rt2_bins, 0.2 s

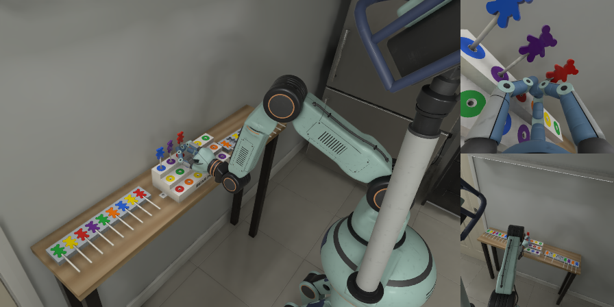R 642 149 117, 100 4 -1, 5 -90 43, 1, tips 0 -7 146, -7 -2 133, -8 7 146. Base. Camera -58 828 908, 44 -63 -64, -77 -63 9

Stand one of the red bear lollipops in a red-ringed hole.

0 128 128 125 128 128 128 255 128 128 128 128 128 128 128 128 128 128 128 128
